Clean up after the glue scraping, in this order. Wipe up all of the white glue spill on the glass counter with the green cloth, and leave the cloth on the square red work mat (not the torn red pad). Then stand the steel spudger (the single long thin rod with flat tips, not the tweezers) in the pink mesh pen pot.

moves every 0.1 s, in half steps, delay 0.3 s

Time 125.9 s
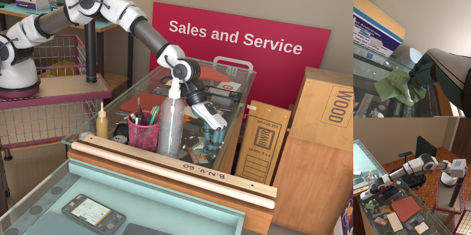C529 R539632451496599486581495442000t514542626i523551626m504550627r487547621e441548521

R485498519t502518494i497489496m500493497
R478498509t502520493i497488495m500492496
R479496497t502518494i497488495m501493496
R483492488t503516495i499489496m502493497
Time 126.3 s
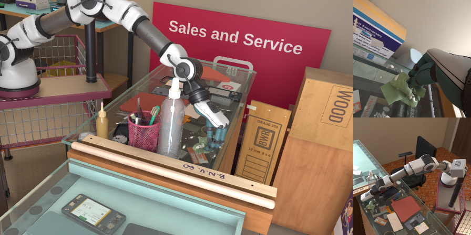C529 R539632455496599486581495442000t514542626i523551626m504550627r487547621e441547524

R490478489t503514496i499490496m502494497
R496462496t502513496
R504444500i498491497
R512430501498500501500m500494497
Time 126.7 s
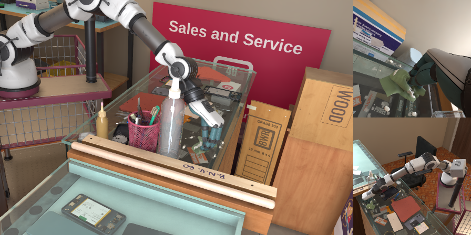C529 R535631453496599486581495442000t514542626i523551626m504550627r487547621e439544523

R518420500
R521414501496500502500
R518420500
R516432501496500502500
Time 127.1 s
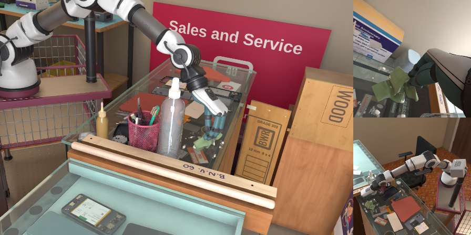C529 R538618453496599485582495442000t514541626i523550626m503550627r487547621e438542523

R509454500
R504478503
hold
hold
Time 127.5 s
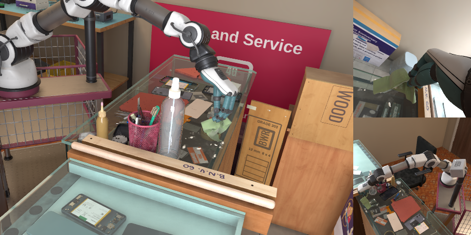C529 R541604453494598483582494442000t514541626i523550626m503550627r487547621e438542523

hold
hold
hold
R512508519505500497500
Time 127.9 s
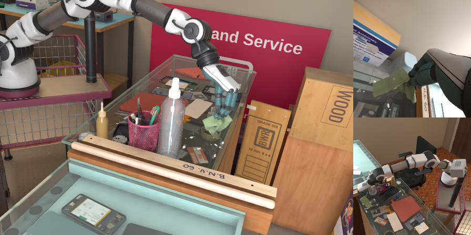C529 R542604453494598483582494442000t514541626i523550626m503550627r487547621e438542523

R524522539509500496500
R533538553510500493500
R532546551509500491500
R522554536508500494500
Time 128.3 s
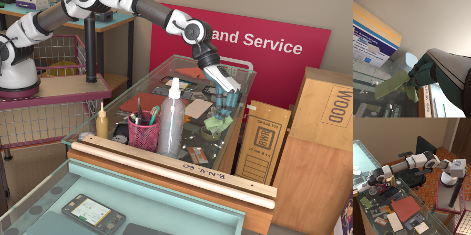C529 R544607457496599486581495442000t514541626i523550626m503550627r487547621e439544524

R509556518
R501558506
R499556503
R498546501
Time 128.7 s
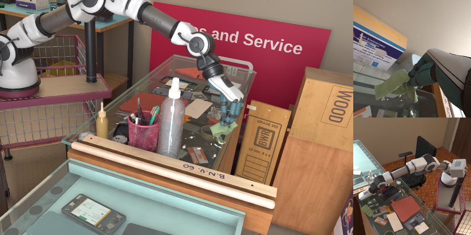C529 R549618464500600491581495442000t514541626i523550626m503550627r487547621e442547525

R498534501
R496524502
R496520502
R489514505
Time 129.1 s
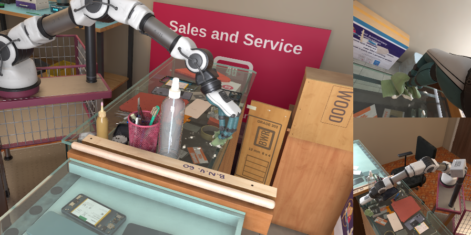C529 R550628464500600491581495442000t514541626i523550626m503550627r487547621e444551526

R487508509
R495500513
R506500513
R509500500t502516495i498491497m501494497
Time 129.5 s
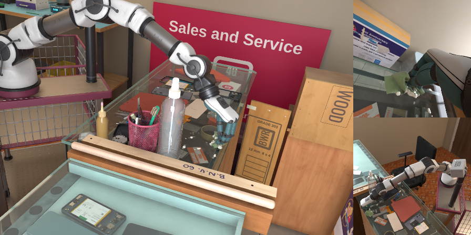C529 R548632465500600491581495442000t514541626i523550626m503550627r487547621e444551526

R503500487t502518494i497490496
R488500486502500499500t503519493i497489495m501493496
R478500495t503521493i497487495m501492496
R474500506t504522492i498486494
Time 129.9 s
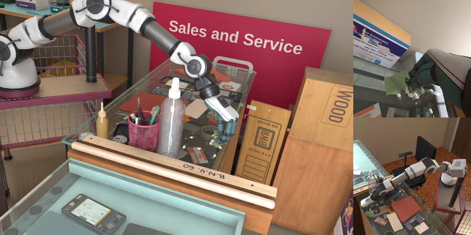C529 R550632465500600491581495442000t514542626i522551626m503550627r487547621e445552526

R481500516t504523492i499485494m502491496
R494500523i499485494
R505500524
R514500511
